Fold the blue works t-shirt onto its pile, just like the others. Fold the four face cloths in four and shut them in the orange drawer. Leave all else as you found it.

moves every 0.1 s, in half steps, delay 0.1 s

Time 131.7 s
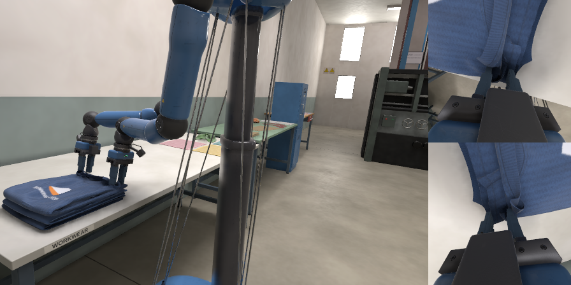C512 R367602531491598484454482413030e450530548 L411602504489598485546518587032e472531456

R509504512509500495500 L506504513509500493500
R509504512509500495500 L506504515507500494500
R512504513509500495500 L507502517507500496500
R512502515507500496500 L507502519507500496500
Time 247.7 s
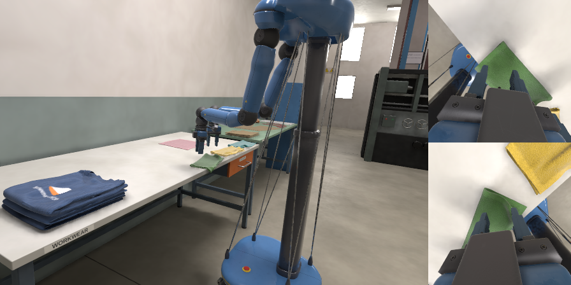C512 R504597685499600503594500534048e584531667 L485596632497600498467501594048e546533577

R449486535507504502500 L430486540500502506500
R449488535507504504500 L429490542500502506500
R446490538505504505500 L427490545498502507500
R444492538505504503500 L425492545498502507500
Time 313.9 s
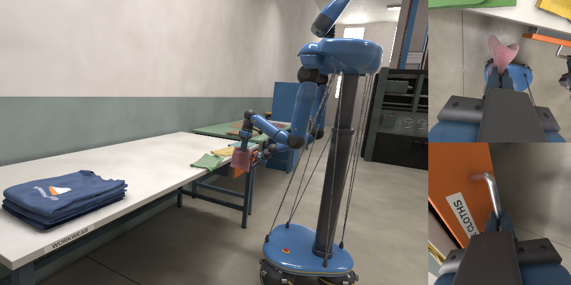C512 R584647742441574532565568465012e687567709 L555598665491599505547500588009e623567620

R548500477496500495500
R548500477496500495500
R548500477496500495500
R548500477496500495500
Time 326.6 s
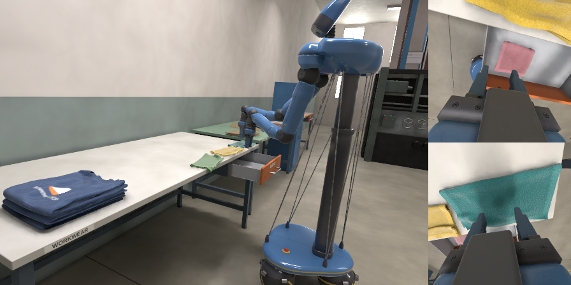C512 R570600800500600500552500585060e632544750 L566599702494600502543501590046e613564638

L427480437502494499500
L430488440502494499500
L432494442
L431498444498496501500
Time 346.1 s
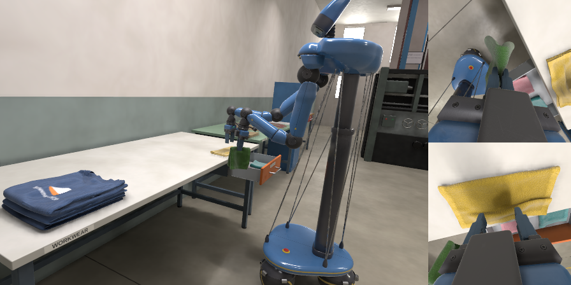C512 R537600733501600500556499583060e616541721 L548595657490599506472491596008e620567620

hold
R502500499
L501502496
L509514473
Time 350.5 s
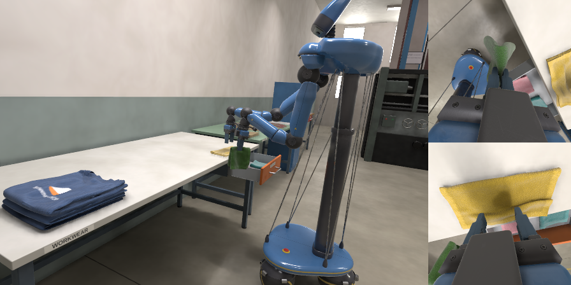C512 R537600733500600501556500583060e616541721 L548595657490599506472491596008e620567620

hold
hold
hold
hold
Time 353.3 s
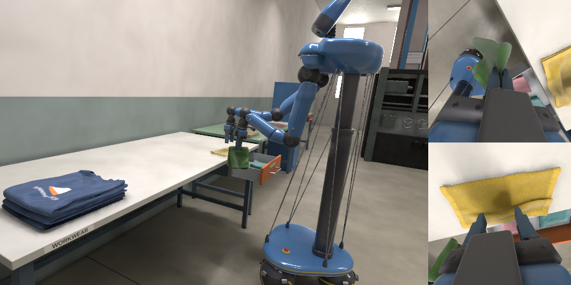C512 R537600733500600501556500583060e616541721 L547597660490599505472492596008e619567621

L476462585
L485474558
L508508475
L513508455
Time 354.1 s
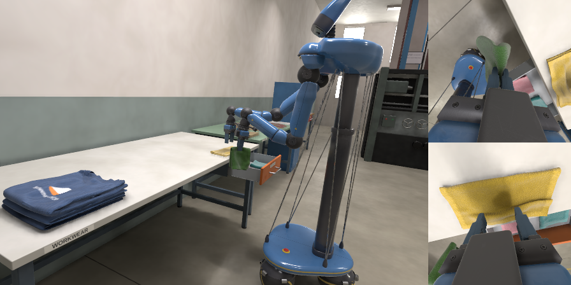C512 R537599733500600501556500583060e616541721 L548595657489599506472491596008e620567620

hold
hold
hold
hold
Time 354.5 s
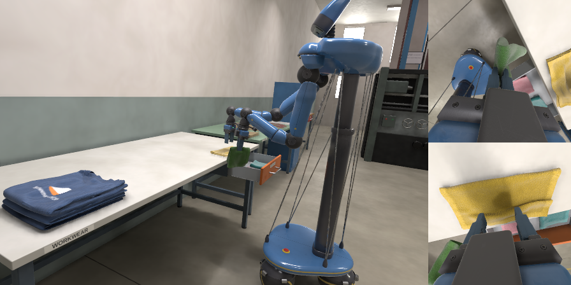C512 R537600733500600500556500583060e616541721 L548595657490599506472491596008e620567620

hold
hold
hold
hold
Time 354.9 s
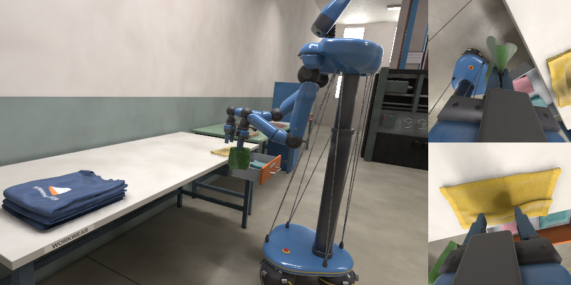C512 R537600733500600501556500583060e616541721 L548595657490599506472491596008e620567620

hold
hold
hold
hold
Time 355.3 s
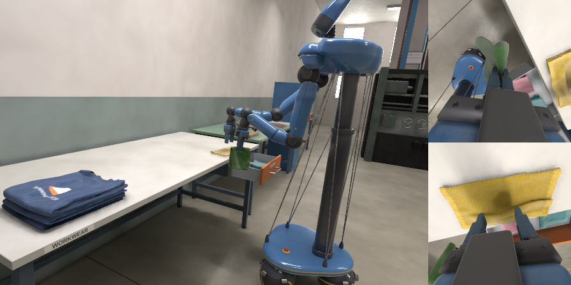C512 R537600733500600501556500583060e616541721 L548595657490599506472491596008e620567620

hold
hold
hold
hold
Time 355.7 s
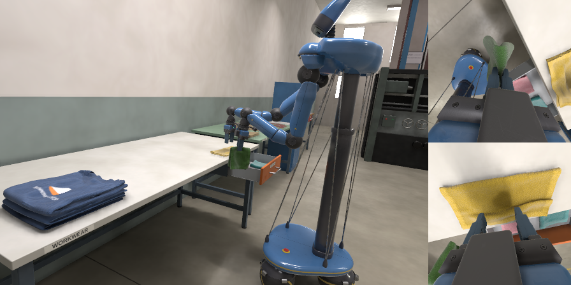C512 R537600733500600501556500583060e616541721 L548595657490599506472491596008e620567620

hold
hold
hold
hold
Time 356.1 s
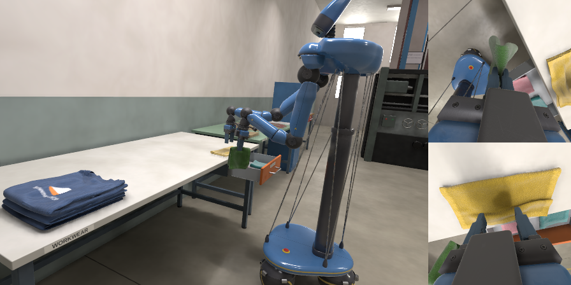C512 R537600733500600501556500583060e616541721 L548595657490599506472491596008e620567620

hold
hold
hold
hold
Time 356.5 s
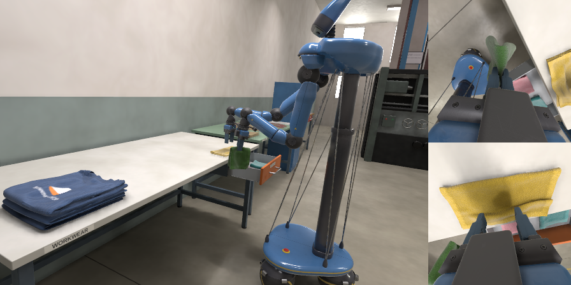C512 R537600733500600501556500583060e616541721 L548595657490599506472491596008e620567620

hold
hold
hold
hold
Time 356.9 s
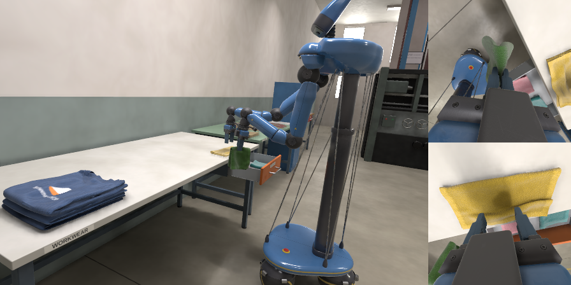C512 R537600733500600501556500583060e616541721 L548595657490599506472491596008e620567620

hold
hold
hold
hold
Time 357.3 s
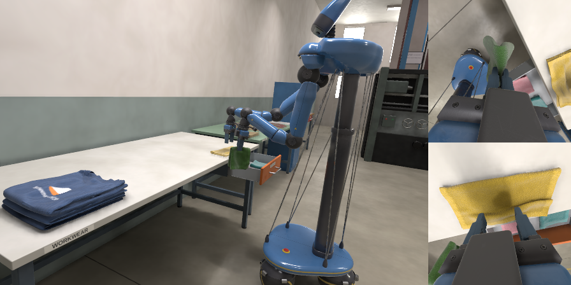C512 R537600733500600501556500583060e616541721 L548595657490599506472491596008e620567620

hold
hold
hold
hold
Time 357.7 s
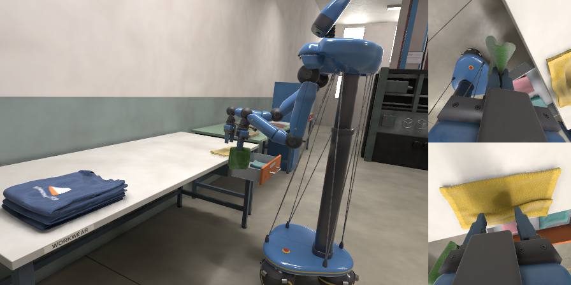C512 R537600733500600501556500583060e616541721 L548595657490599506472491596008e620567620

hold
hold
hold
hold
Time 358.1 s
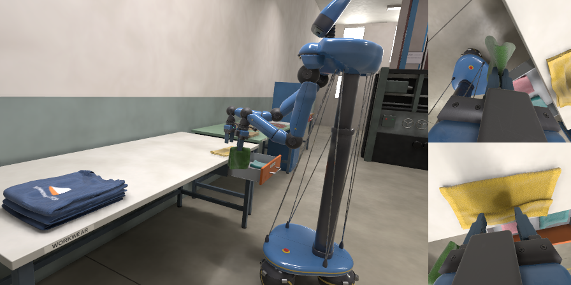C512 R537600733500600501556500583060e616541721 L548595657490599506472491596008e620567620

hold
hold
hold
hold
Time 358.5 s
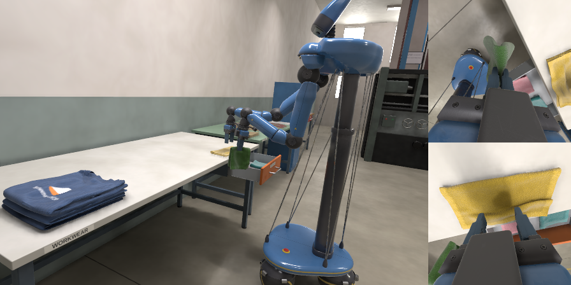C512 R537600733500600501556500583060e616541721 L548595657490599506472491596008e620567620

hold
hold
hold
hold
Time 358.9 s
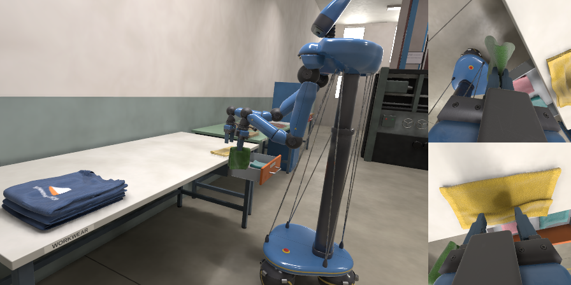C512 R537600733500600501556500583060e616541721 L548595657490599506472491596008e620567620

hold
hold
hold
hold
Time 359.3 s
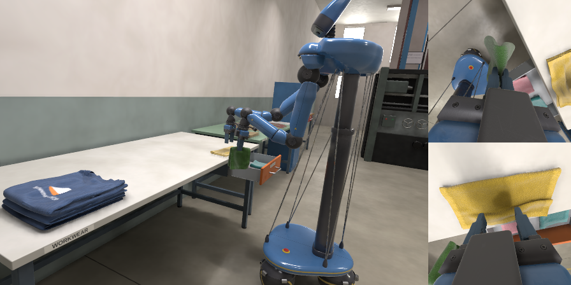C512 R537600733500600501556500583060e616541721 L548595657490599506472491596008e620567620

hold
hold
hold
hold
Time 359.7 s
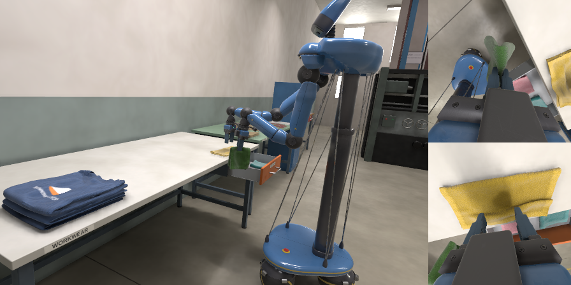C512 R537600733500600501556500583060e616541721 L548595657490599506472491596008e620567620

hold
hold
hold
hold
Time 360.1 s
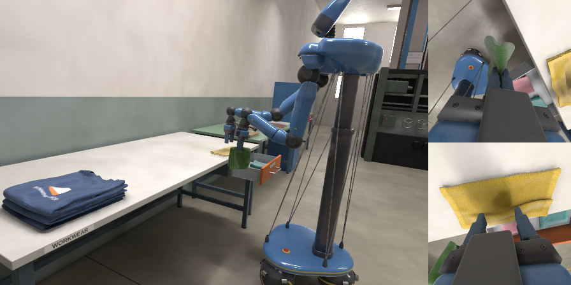C512 R537600733500600501556500583060e616541721 L548595657490599506472491596008e620567620

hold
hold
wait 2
L500498500500496500500
L500498500500492500500
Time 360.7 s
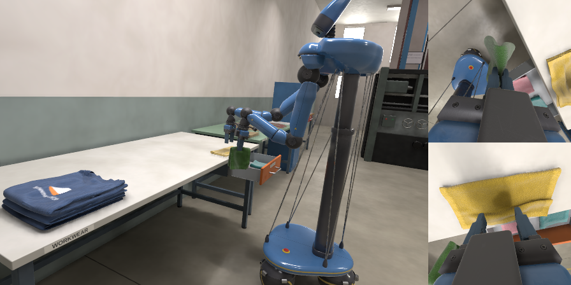C512 R537600733500600501556500583060e616541721 L548595657490599506472491595008e620567620

L502500499502486499500
L502500501502480499500
L502500501504474499500
L500498500503468497500
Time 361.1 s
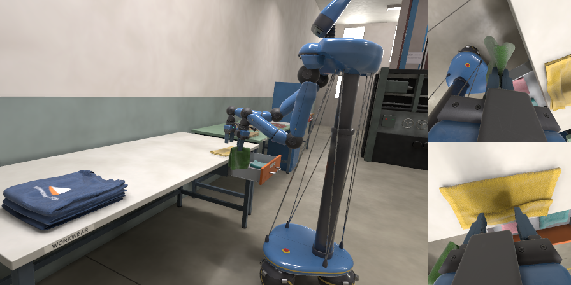C512 R537600733500600501556500583060e616541721 L548595657489599506461490591008e620567620

L502498499503464497500
L502500501504464499500
L502500501504466499500
L502500501503466497500
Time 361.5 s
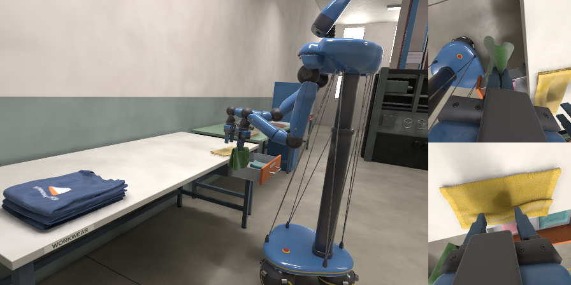C512 R537600733500600501556500583060e616541721 L548595657489599506439489578008e620567620

L502498501503464497500
L500498500506464498500
L500500500506464498500
L502500501503464497500
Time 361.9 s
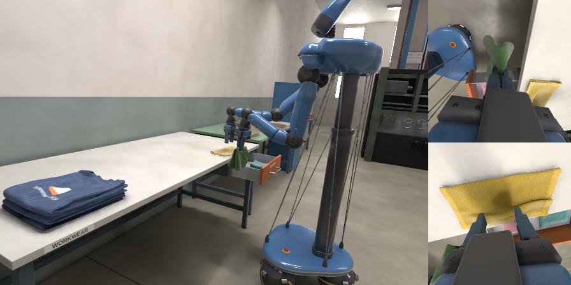C512 R537600733500600501556500583060e616541721 L549595658489599506420488559008e620567620

L502500501503466497500
L502500501504466499500
L502500501504464499500
L502498501504464499500
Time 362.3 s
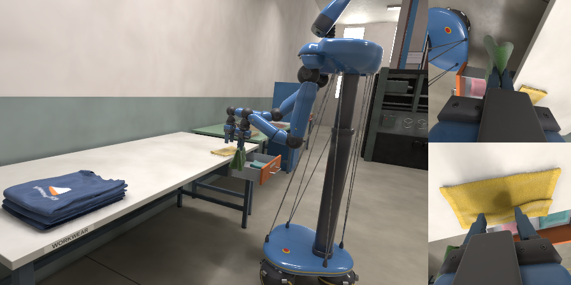C512 R537600733500600501556500583060e616541721 L549595658489599506408488536008e621567620

L502498499503466497500
L502500499503466497500
L501500502504464499500
L501500502504464499500
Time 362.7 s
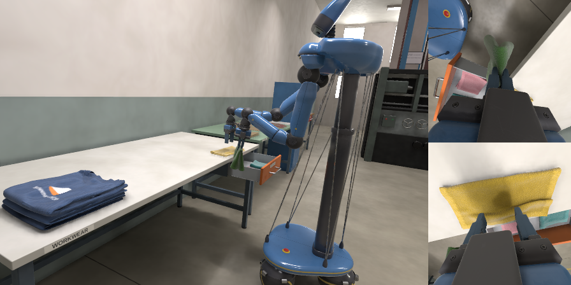C512 R537600733500600501556500583060e616541721 L549595658489599506401489511008e621567620

L502498501503464497500
L502498501503466497500
L502500501504466499500
L502500501504464499500
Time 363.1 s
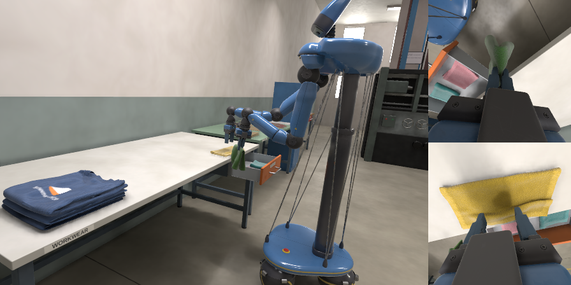C512 R537600733500600501556500583060e616541721 L549595658489599506402490485008e621567620

L502498499506464498500
L502498499504468499500
L502500501503472497500
L501500502503476497500
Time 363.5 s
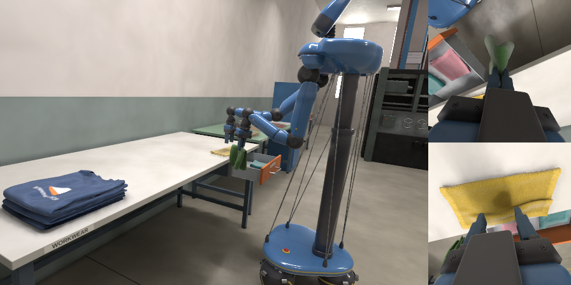C512 R537600733500600501556500583060e616541721 L550595658489599506409492460008e621567620

L500500500502484499500
L500500500500490500500
L502498499500494500500
hold
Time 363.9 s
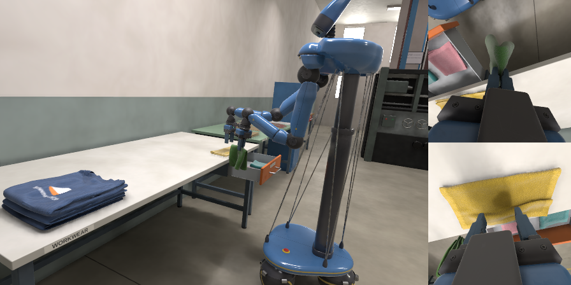C512 R537600733500600501556500583060e616541721 L550595659489599506413494451008e621567620

hold
L500500500
hold
hold
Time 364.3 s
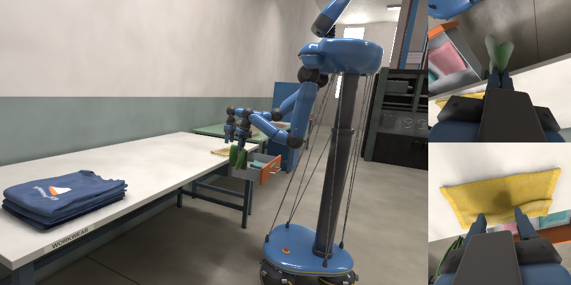C512 R537600733500600501556500583060e616541721 L550595659489599506413494451008e621567620

hold
hold
hold
hold
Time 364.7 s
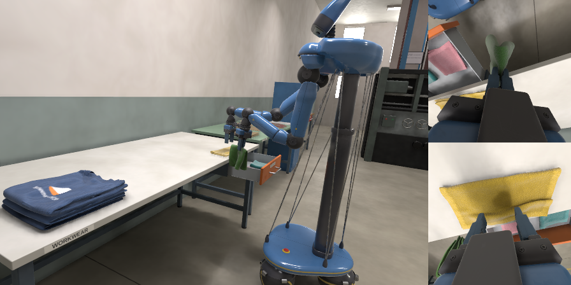C512 R537600733500600501556500583060e616541721 L550595659489599506413494451008e621567620

hold
hold
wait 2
R500504500500502500500 L500498500500502500500
R501526502 L500500500498514501500
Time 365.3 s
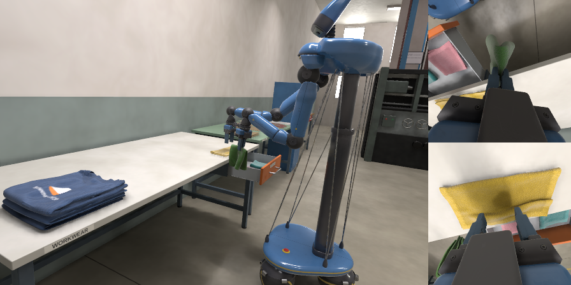C512 R537600733500600501556500583060e616541721 L550595659489599506413494451008e621567620

R499548504500504500500 L501500502496526501500
R499558504500504500500 L502500501497534503500
R499556504500504500500 L502500501497536503500
R501542502 L502500501496538501500
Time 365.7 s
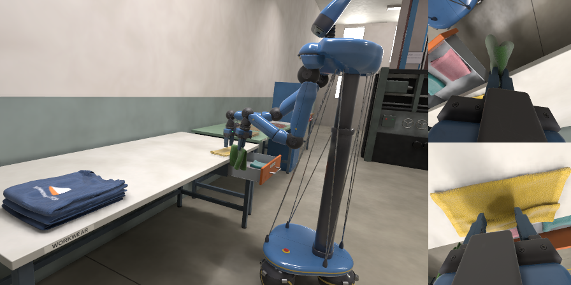C512 R537609734500600500558499581060e615540721 L550595659489599506406492467008e621567620

R500524500 L501498502496538501500
R500514500 L501500502496538501500
R502512499 L502500501496538501500
R502508499 L502500501497538503500
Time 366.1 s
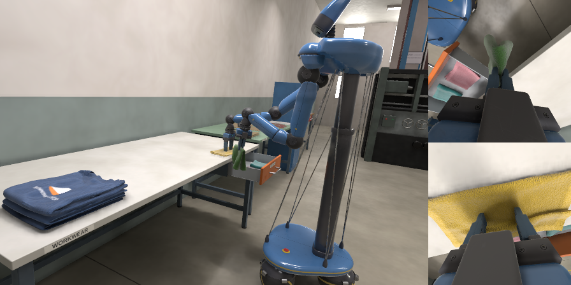C512 R537615734500600501559499581060e613538721 L550595659490599506401490494008e621567620

R502506499500500500490 L502500501497538503500
R502504499 L501500502496536501500
R502504499500500500490 L501500502496536501500
L501500502496538501500
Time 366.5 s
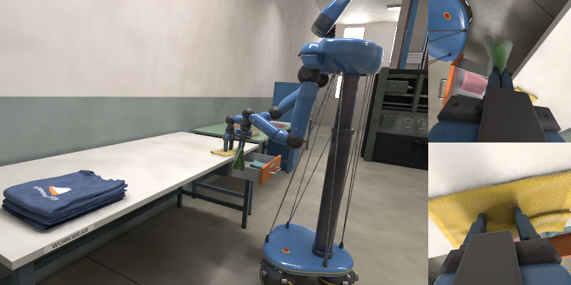C512 R537616734500600501559500581060e613538722 L551595659490599506403489522008e621567620

R502504499500500500490 L501500502497538503500
R502504499500500500490 L501500502497538503500
R502504499500500500490 L502500501494536502500
R502504499499500498490 L501500504494536502500
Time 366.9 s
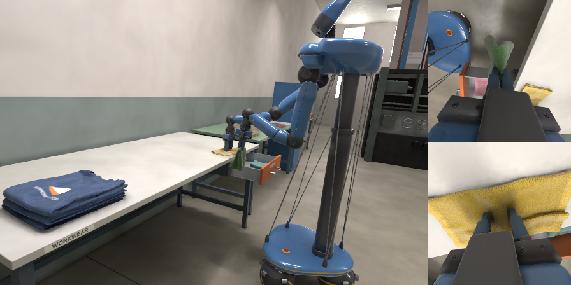C512 R537616734500600501559500581041e614539721 L551596660490599506413488549008e621567620

R502504499499500498490 L501500504496538501500
R502504499500500500490 L501500502496538501500
R502504499500500500490 L501500502497536503500
R502504499500500500490 L501500502497536503500
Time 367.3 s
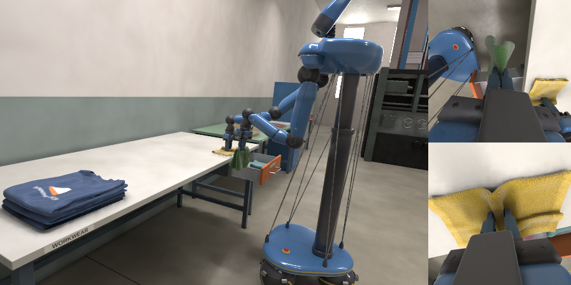C512 R536616734500600501559500581022e613539721 L551596660491599505430490571008e621567620

R502504499500500500490 L502500501496538501500
R502504499500500500492 L501500502496538501500
R502504499499500498493 L501500502496536501500
R502506499499500498494 L501500502496536501500
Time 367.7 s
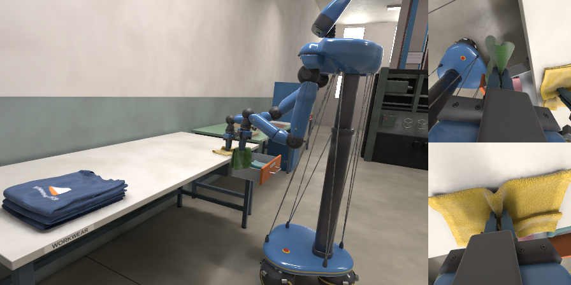C512 R537616734499600501559500581012e614539721 L552596661490599505452491588008e621567620

R502506499500500500494 L501500502497538503500
R502504499500500500494 L501500502497538503500
L501500502496536501500
L501500502496536501500
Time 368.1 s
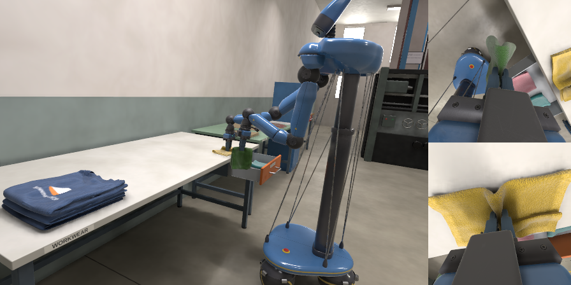C512 R537616734500600501559500581011e613539721 L552596661490599505478493597008e621567620

L501500502496538501500
L501500502496538501500
L501500502496534501500
L501500502498520501500
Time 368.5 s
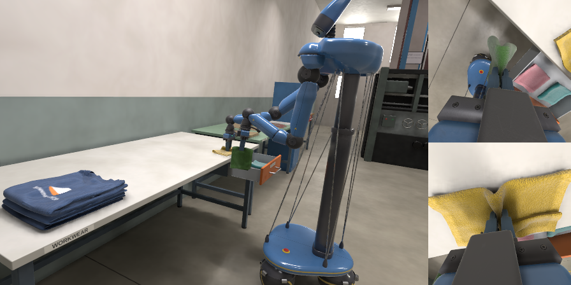C512 R537616734500600501559500581011e613539721 L552596661491599505506495600008e621567620

L500500500500508500500
hold
L500498500
hold
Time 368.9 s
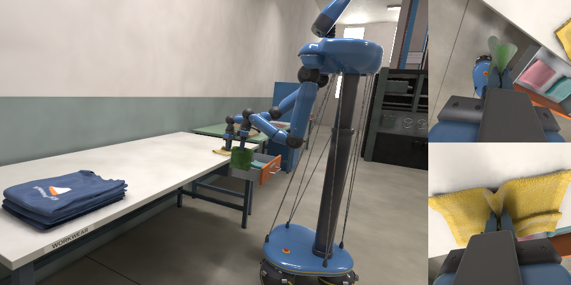C512 R537616734500600501559500581011e613539721 L552596661491599505515496599008e621567620

hold
hold
hold
hold
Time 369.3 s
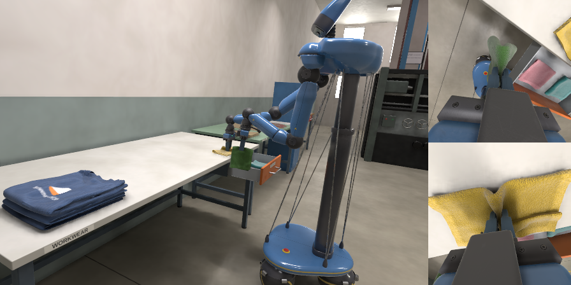C512 R537616734500600501559500581011e613539721 L552596661491599505515496599008e621567620

hold
hold
hold
hold
